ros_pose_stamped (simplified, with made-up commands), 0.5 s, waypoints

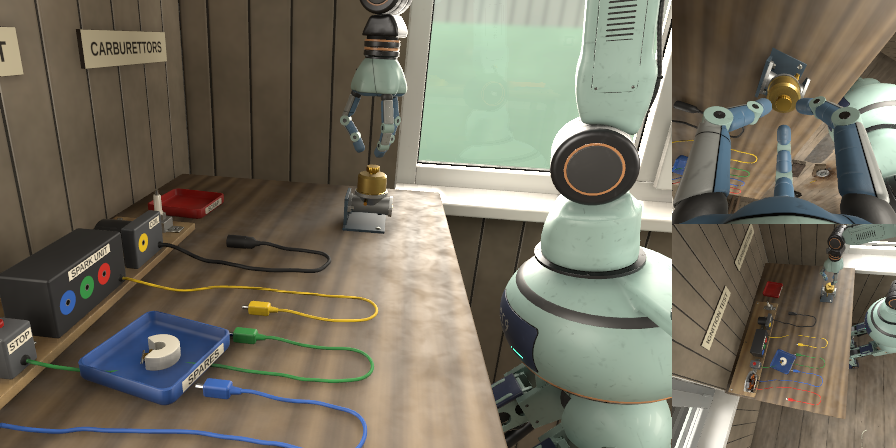R 286 -132 146, 1 0 -100, -96 27 -1, 33, tips 0 -25 146, 21 12 147, -21 12 147. Base. Camera 403 728 325, -6 -93 -36, -100 5 4
pose: {position: {x: 0.2861, y: -0.1325, z: 0.1462}, orientation: {x: -0.602, y: 0.798, z: -0.002, w: 0.003}}
gripper: {position: 0.0330}
thumb: {thumb_x: 0.0000, thumb_y: -0.0247, thumb_z: 0.1464}
index: {index_x: 0.0212, index_y: 0.0121, index_z: 0.1468}
middle: {middle_x: -0.0211, middle_y: 0.0121, middle_z: 0.1468}
base: {forward: 0.0000, left: 0.0000, turn_left: 0.000}

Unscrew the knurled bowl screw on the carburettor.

pose: {position: {x: 0.2864, y: -0.1299, z: 0.1082}, orientation: {x: -0.600, y: 0.800, z: -0.002, w: 0.004}}
gripper: {position: 0.0331}
thumb: {thumb_x: 0.0000, thumb_y: -0.0248, thumb_z: 0.1464}
index: {index_x: 0.0209, index_y: 0.0125, index_z: 0.1469}
middle: {middle_x: -0.0214, middle_y: 0.0124, middle_z: 0.1469}
